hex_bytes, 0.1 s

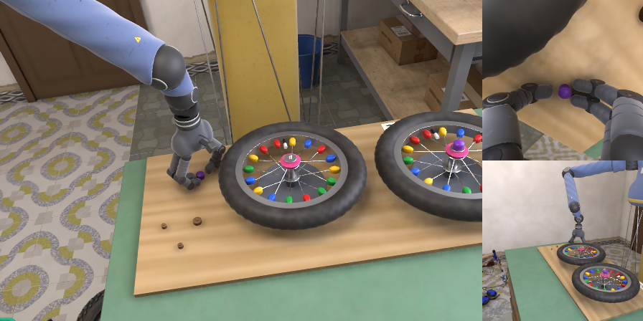R -193 775 807, 0 100 0, -75 0 -66, 29, tips 0 -27 159, 15 25 160, -15 25 160. Camera 789, -8 67 74, 99 11 0

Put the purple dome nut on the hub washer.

800800800800800800D2180081B7FF8007E57FD8007DE7FC
